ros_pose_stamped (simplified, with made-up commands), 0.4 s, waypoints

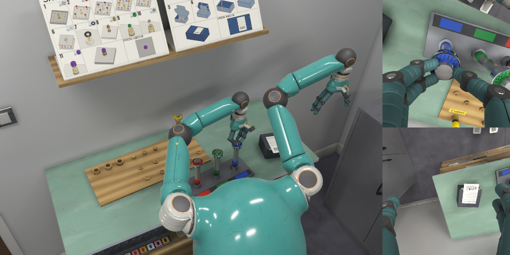R 341 -490 405, 0 0 -100, 0 100 0, 126, tips 0 -75 146, 12 74 147, -12 74 147. L 455 -137 197, 0 -1 -100, -47 88 -1, 17, tips 0 16 145, 12 -18 147, -12 -17 146. Base. Camera -671 374 1376, 72 -19 -67, -26 -96 -1
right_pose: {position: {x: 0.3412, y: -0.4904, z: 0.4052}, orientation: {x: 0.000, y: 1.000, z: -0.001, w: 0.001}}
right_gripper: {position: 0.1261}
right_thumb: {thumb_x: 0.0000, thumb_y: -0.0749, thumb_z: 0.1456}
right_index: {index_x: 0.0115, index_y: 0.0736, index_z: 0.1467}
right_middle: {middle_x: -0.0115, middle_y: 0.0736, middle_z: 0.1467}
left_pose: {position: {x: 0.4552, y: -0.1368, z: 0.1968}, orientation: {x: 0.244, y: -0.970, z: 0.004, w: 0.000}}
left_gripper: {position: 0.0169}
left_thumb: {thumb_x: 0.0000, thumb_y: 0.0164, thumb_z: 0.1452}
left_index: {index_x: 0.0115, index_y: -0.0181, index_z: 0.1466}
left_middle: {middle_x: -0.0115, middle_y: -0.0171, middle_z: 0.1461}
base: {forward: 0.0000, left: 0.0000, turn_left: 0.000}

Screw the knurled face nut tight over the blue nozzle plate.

left_pose: {position: {x: 0.4552, y: -0.1372, z: 0.1969}, orientation: {x: 0.395, y: -0.919, z: 0.003, w: 0.000}}
left_gripper: {position: 0.0222}
left_thumb: {thumb_x: 0.0000, thumb_y: 0.0196, thumb_z: 0.1454}
left_index: {index_x: 0.0115, index_y: -0.0212, index_z: 0.1467}
left_middle: {middle_x: -0.0115, middle_y: -0.0205, middle_z: 0.1464}
